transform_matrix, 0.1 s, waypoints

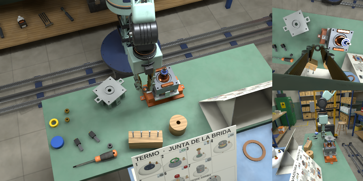R 853 -158 182, 2 -1 -100, 1 100 -1, 32. Base. Camera 1534 -377 1286, -52 14 -85, 30 95 -3
matrix: -1.000 0.006 0.021 0.853 0.006 1.000 -0.010 -0.158 -0.021 -0.010 -1.000 0.182; gripper: 0.032
base: 0.000 0.000 0.000

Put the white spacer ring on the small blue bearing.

matrix: -1.000 0.016 0.002 0.833 0.016 1.000 0.000 -0.120 -0.002 0.000 -1.000 0.222; gripper: 0.027
base: 0.000 0.001 0.000
